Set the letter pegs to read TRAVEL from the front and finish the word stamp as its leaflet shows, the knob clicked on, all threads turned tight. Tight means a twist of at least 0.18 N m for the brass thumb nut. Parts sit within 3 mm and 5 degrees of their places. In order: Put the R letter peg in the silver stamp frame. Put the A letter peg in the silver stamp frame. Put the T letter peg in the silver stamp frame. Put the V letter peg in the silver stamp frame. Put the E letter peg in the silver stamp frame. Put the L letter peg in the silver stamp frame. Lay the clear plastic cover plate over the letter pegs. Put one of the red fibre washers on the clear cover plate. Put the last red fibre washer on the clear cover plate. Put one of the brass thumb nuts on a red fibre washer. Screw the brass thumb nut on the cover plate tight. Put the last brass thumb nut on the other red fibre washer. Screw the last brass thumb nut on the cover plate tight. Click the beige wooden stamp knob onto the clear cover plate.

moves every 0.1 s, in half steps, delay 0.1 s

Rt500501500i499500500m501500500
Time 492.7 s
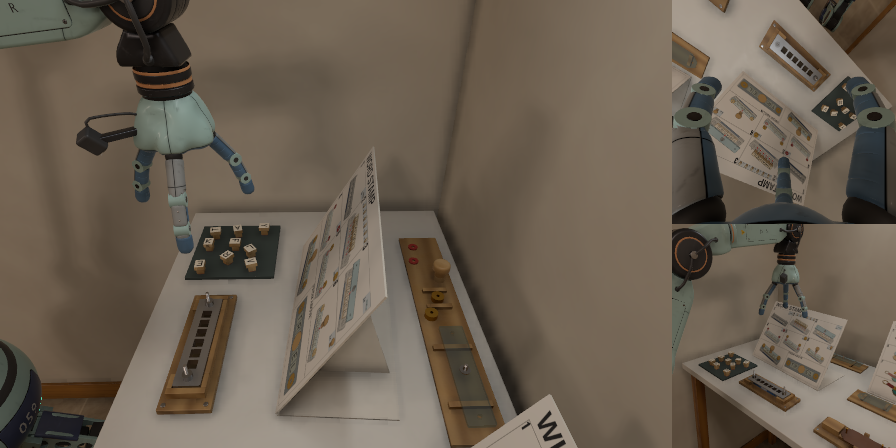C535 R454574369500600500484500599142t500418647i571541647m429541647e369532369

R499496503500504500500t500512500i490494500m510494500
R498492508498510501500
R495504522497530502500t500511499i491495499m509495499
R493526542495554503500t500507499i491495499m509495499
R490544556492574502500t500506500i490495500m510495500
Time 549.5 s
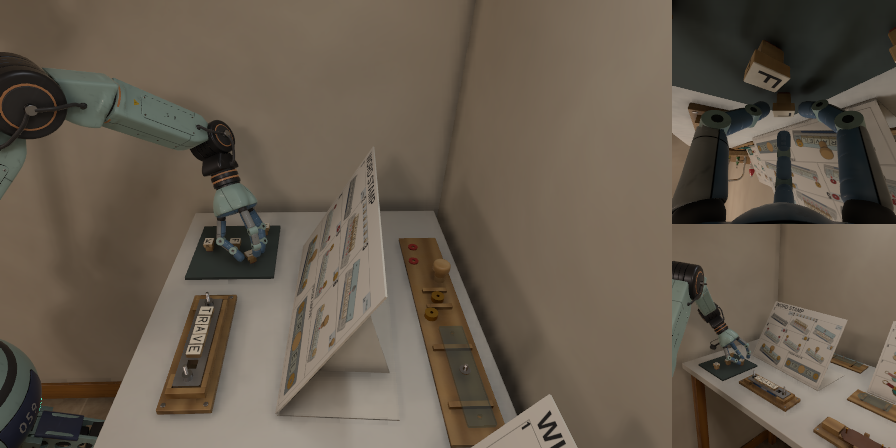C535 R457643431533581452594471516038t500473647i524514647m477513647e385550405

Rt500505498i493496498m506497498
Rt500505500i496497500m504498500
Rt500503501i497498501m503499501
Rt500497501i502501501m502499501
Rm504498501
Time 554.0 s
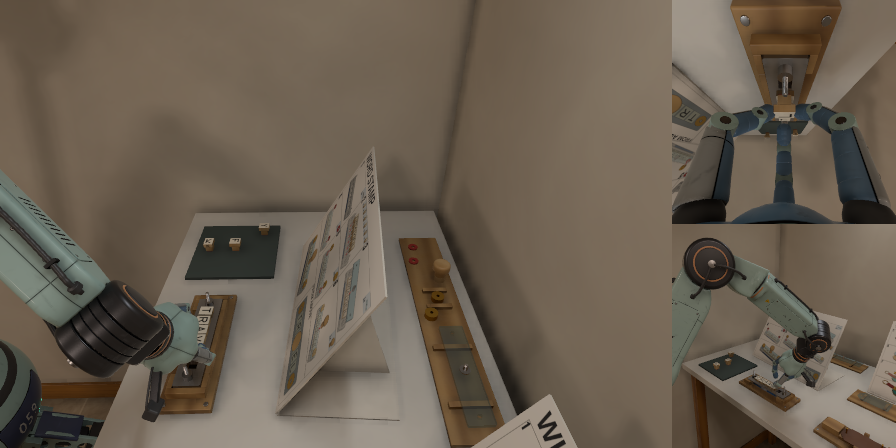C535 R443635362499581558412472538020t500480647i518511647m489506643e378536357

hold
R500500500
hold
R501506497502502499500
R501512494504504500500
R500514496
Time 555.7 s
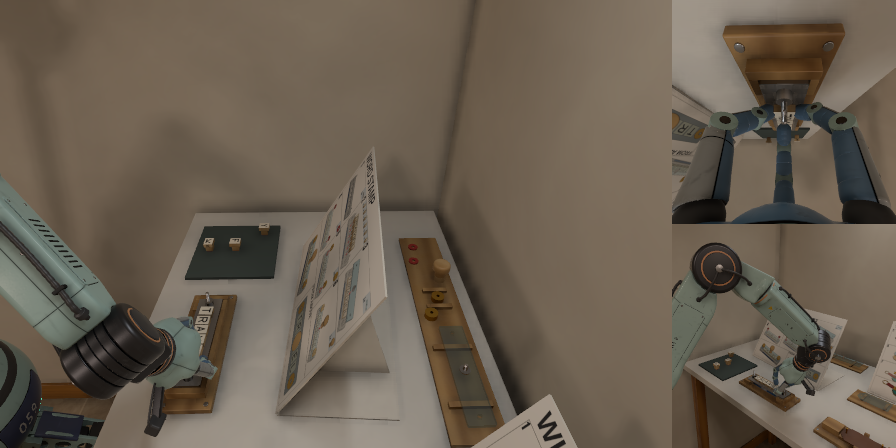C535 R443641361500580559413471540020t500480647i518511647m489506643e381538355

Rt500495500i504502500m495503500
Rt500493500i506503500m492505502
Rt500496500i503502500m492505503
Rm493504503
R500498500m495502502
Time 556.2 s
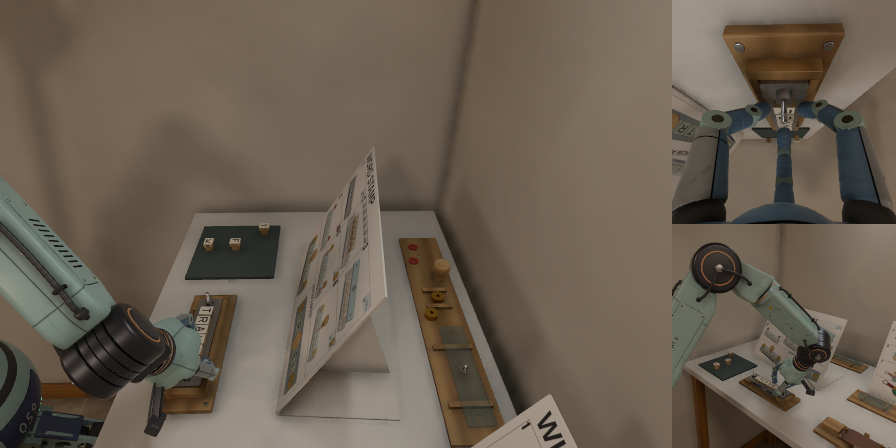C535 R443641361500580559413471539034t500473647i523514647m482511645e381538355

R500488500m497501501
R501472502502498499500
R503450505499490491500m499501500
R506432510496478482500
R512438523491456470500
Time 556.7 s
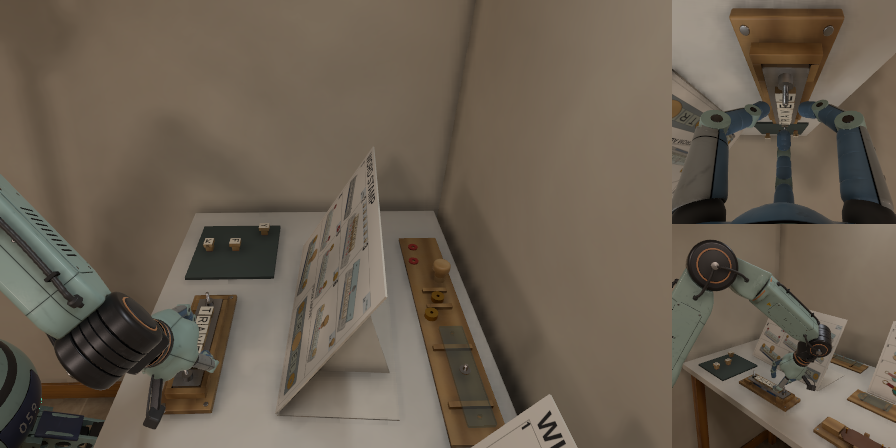C535 R444634361500580559411473537038t500473647i523514647m477513646e378536357

R515452533488436458500
R519460535488426453500
R518464533488424453500
R519464535486424455500
R519464535488424458500
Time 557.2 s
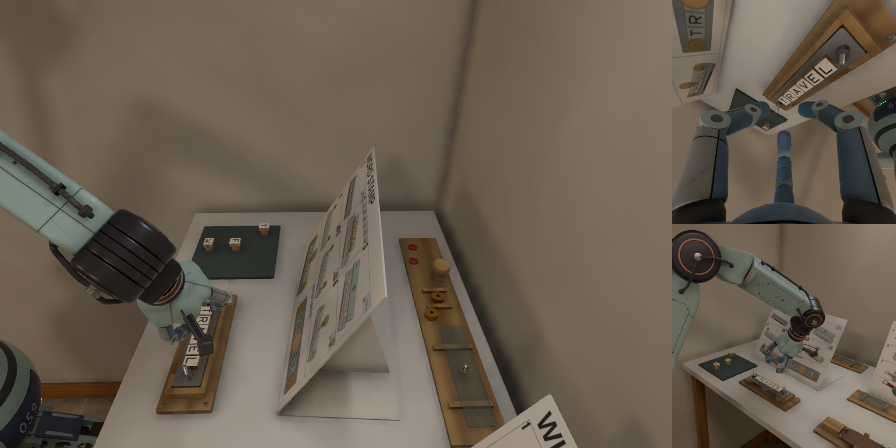C535 R447621369500586550402511481038t500473647i523514647m477514646e372533362

R518464536488422461500
R519466535488420461500
R519466535487418463500
R519464535488418465500
R519466535487416468500
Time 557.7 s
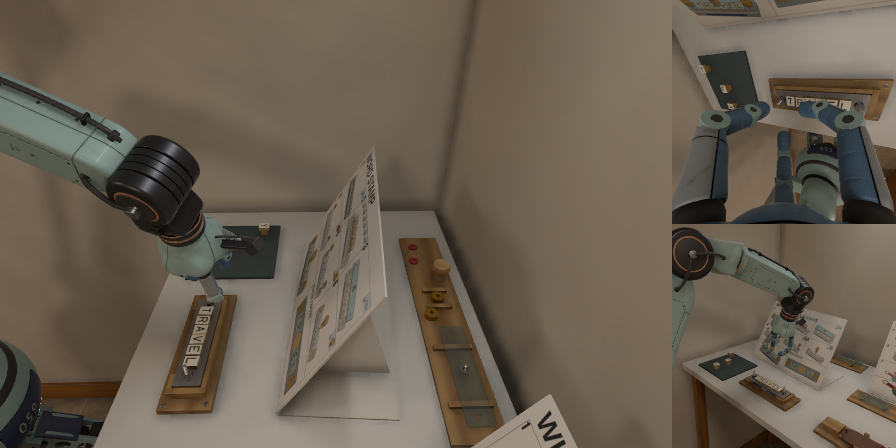C535 R452612378500592539450534420038t500473647i523514647m477514646e370532366

R518468536487416471500
R519468538487414471500
R520470537488414472500
R519472535488414477500
R518472533487416480500
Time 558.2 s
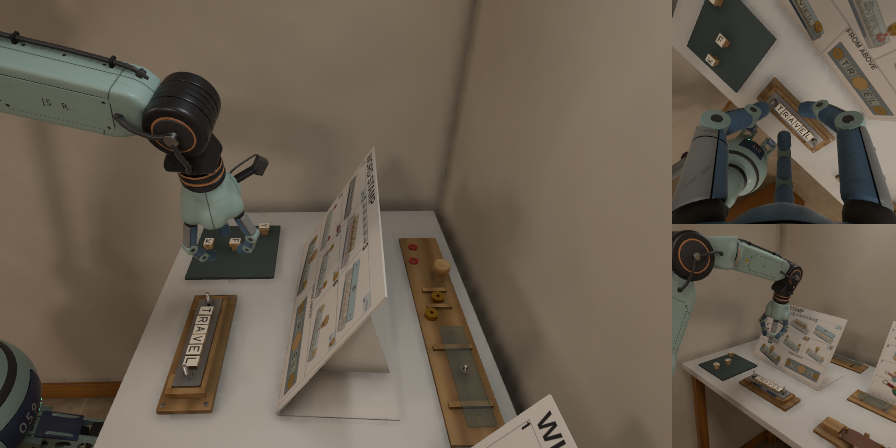C535 R458603388500596526532525409038t500473647i523514647m477514646e371533369

R519472535488414481500
R518474536488414484500
R519474538486412485500
R518472536487412487500
R519472535488410491500
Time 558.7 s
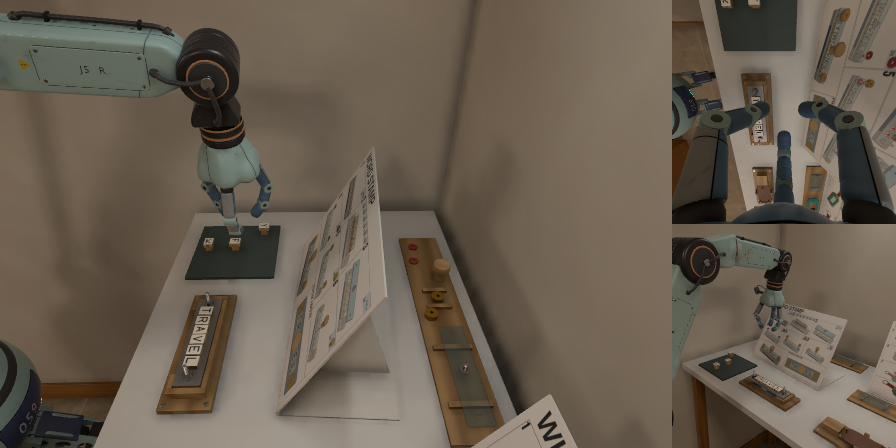C535 R462595397500599514591506460038t500473647i523514647m477514646e377536373

R519474535487412494500
R518476533488418496500
R516478530491428496500
R511488521493450497500
R506496513494470499500
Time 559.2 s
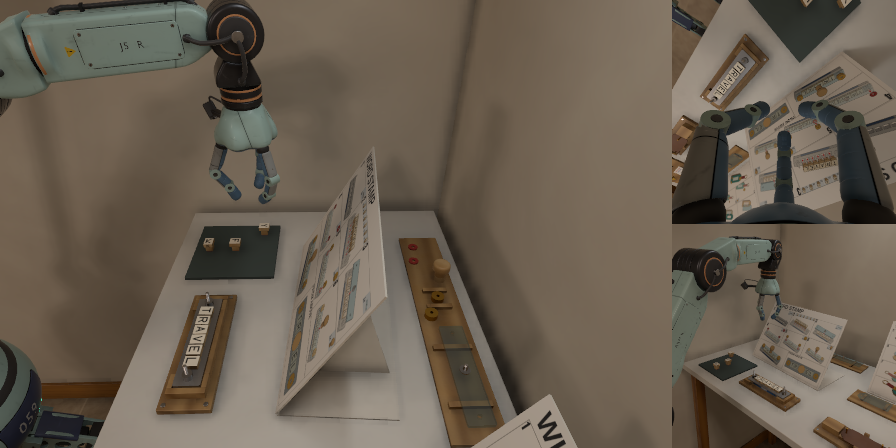C535 R467588406500600502593499536038t500473647i523514647m477514646e386542380

R502498503497486499500
hold
R500500500
hold
hold
R500490500e500490500
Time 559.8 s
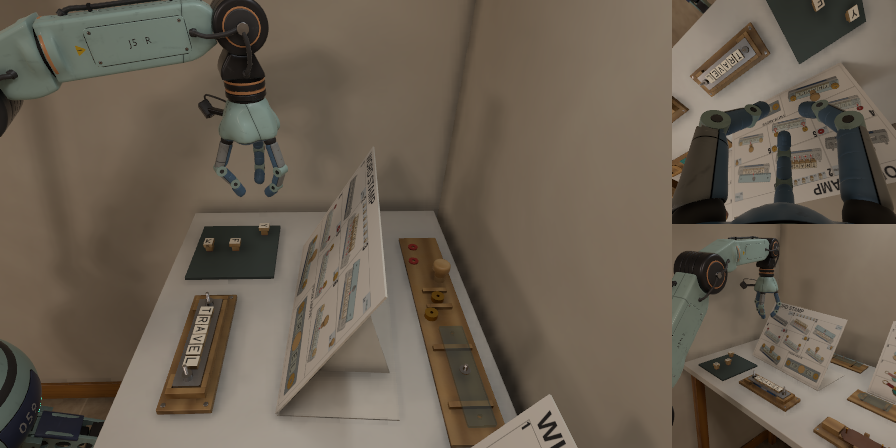C535 R468588407500600500587500549038t500473647i523514647m477514646e387543381

R499472498e500476500
R500458500e500464500
R500450500e503462501
R501450502e504464502
R500456500e503462501
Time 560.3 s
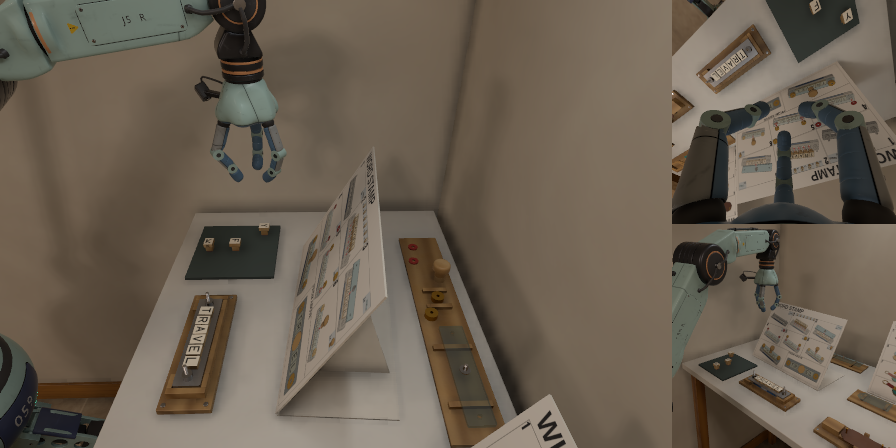C535 R468579407500600500587500549038t500473647i523514647m477514646e387536381

R500460500e500460500
R502464499e500458500
R500476500e497456499
hold
hold
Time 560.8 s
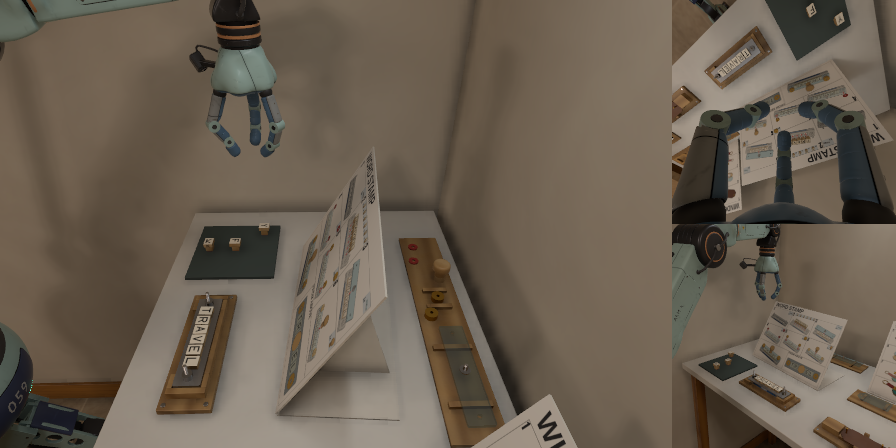C535 R468569407500600500587500549038t500473647i523514647m477514646e387525381

hold
R500498500500498500500
hold
hold
B504496500
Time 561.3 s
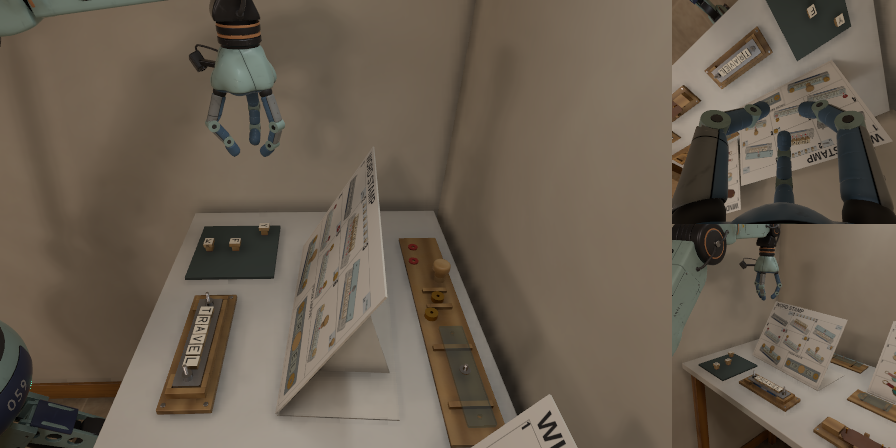C535 R468569407500600500587500549038t500473647i523514647m477514646e387525381

B509491500
B515485500
B521480500
B526475500
B530471500
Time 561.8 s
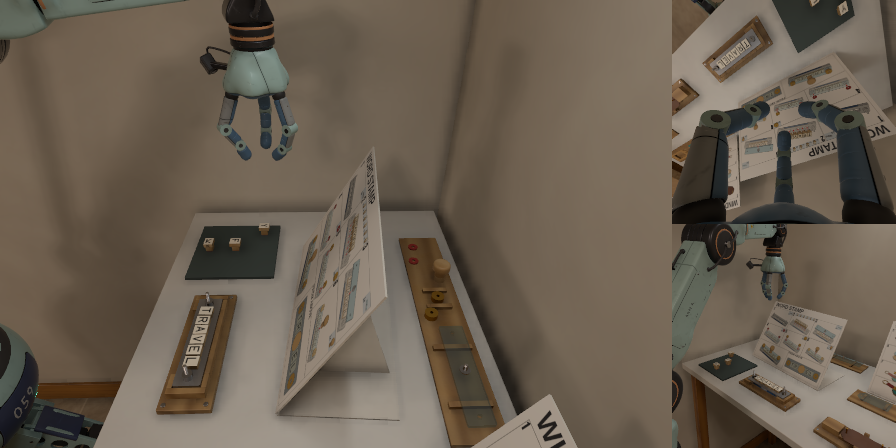C535 R474569403500600500587500549038t500473647i523514647m477514646e394525377

B533468499
B535465499
B536464500
B537464500
B537465500
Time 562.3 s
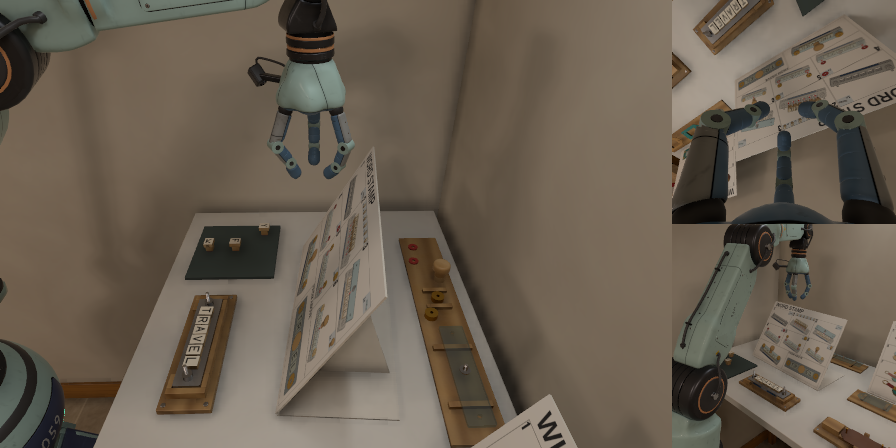C535 R495569388500600500587500549038t500473647i523514647m477514646e414525362

B535466500
B532468500
B529471499
B525475499
B521480500
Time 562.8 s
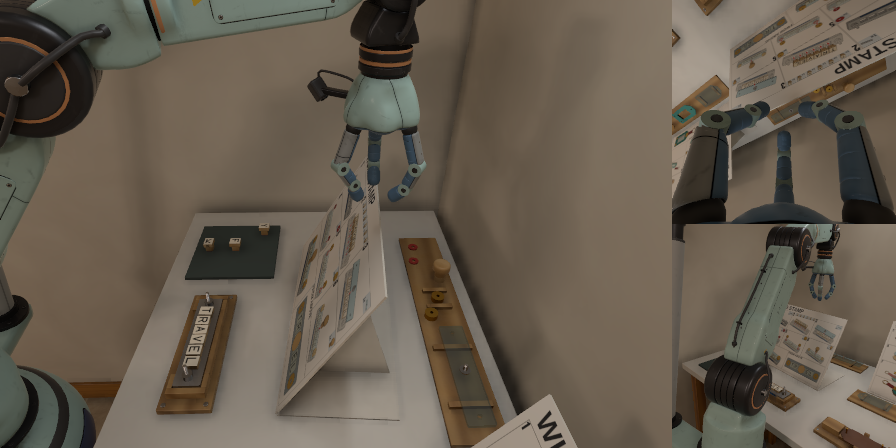C535 R516569373500600500587500549038t500473647i523514647m477514646e436525347

B515486500
B509491500
hold
hold
hold
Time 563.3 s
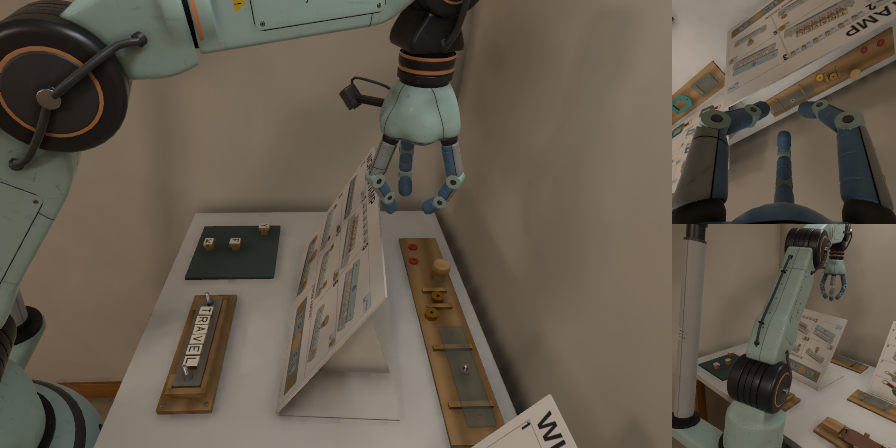C535 R525569367500600500587500549038t500473647i523514647m477514646e444525342

hold
hold
R508504498500502500500
R518512498500504500500t500494500i505503500m495503500
R536534497500510500500t500482500i515509500m484509500
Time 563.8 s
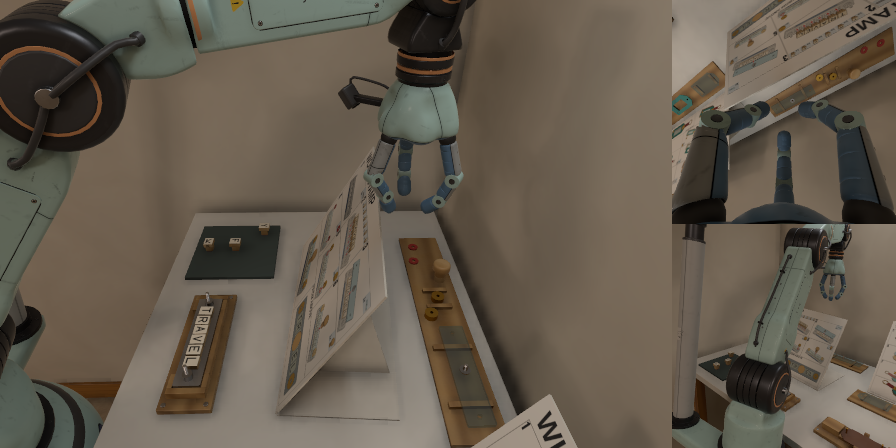C535 R525569367500600500587500549038t500473647i523514647m477514646e444525342

R553556495500514500500t500482500i516509500m484509500
R566572492500516500500
R572580491500518500500
R569586490499520498500
R564590489499520498500
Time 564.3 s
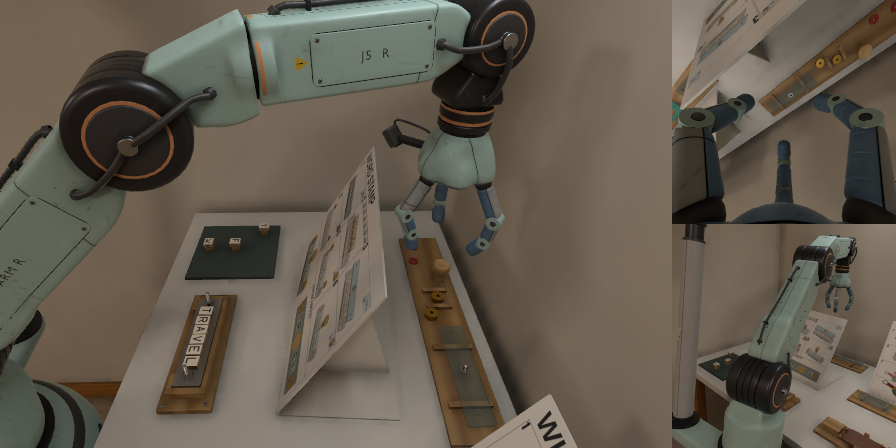C535 R539585366499600500593501537075t500454647i539523647m461523647e457537344

R555592487502520499500
R549596484502520499500
R541602482499522498500
R532604483499522498500
R524602483501522497500
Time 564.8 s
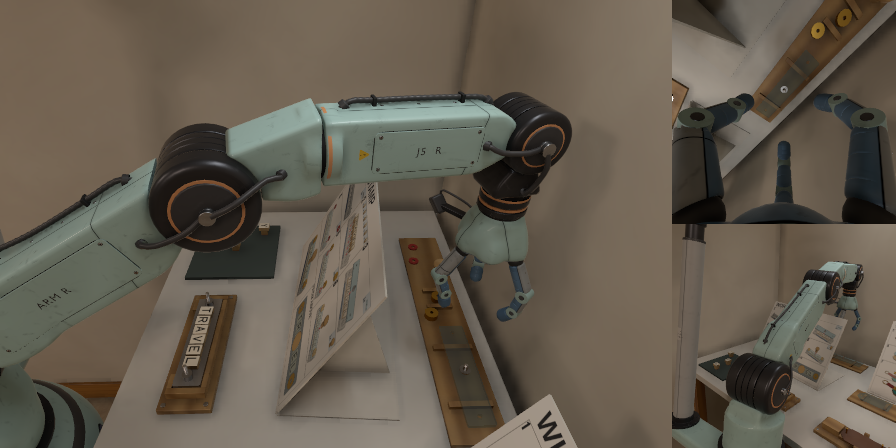C535 R554610362499600500598501518076t500454647i540523647m460523646e470554343

R520598483501520497500
R515584486500514500500
R509568492500508500500
R503548498
R500534500
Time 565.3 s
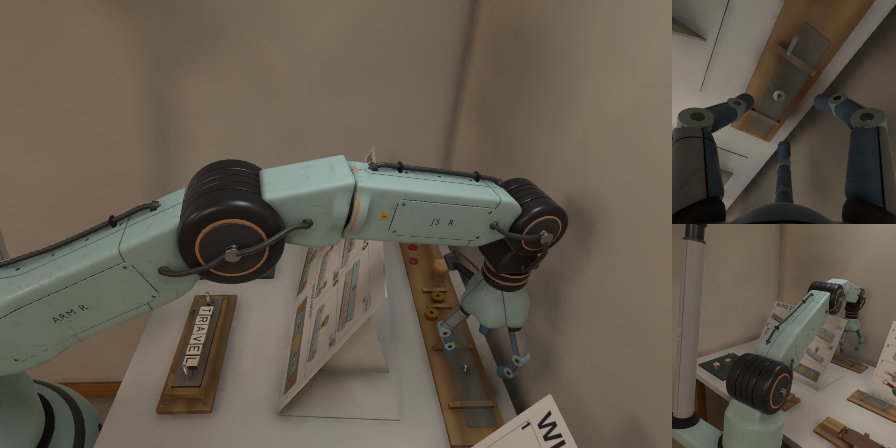C535 R559635358499600500600501503076t500454647i540523647m460523646e474562342

R500516500
hold
hold
R499508503
R498518504
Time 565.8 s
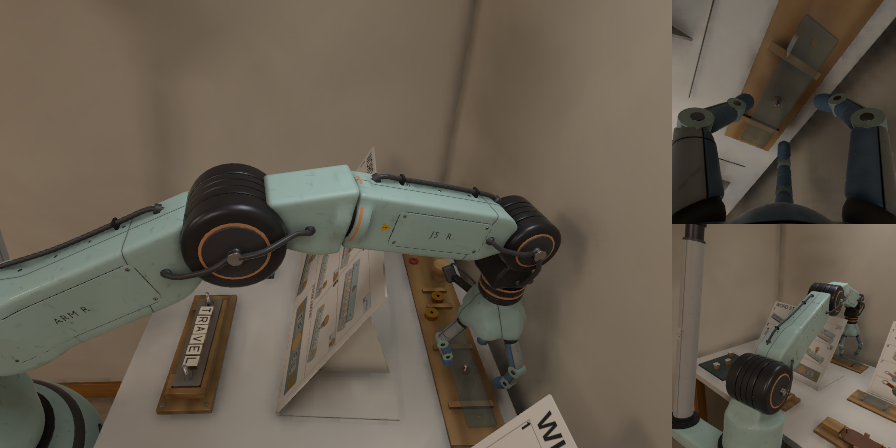C535 R559639358500600500600500503076t500454647i540523647m460523646e475563342

R499528503
R498528501
R500526500
R500520500
R500512500
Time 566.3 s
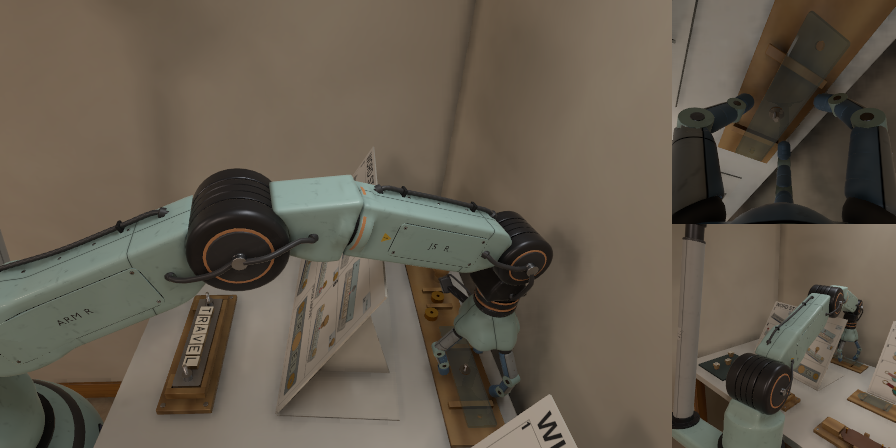C535 R559646358500600500600500503076t500454647i540523647m460523646e475565343

hold
hold
Rt500512500i490494500m510494500
hold
Rt500511500i490494500m510494500
Rt500502499i497498499m503498499
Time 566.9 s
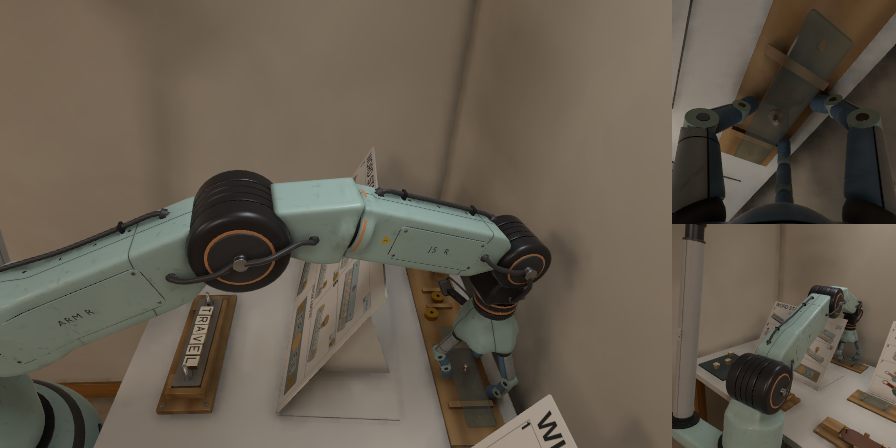C535 R559647358500600500600500503062t500462647i534520647m466520647e476565343

Rt500504498i496496498m504497498
hold
Rt500509498i494495498m506495498
Ri496495499m504495499
hold
Rt500507499m503494500
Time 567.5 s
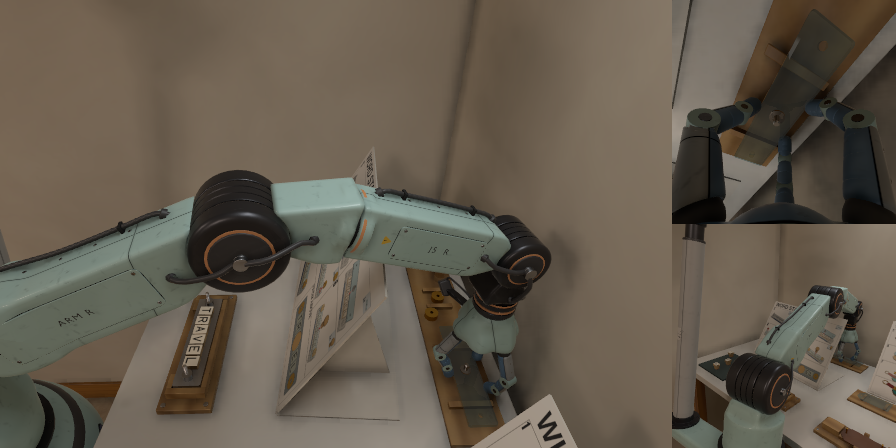C535 R559647358500600500600500503056t500463646i530518646m470519646e476565343

hold
R500492500
R500480500
R496460500500502500500
R489434505t500508498i498494499
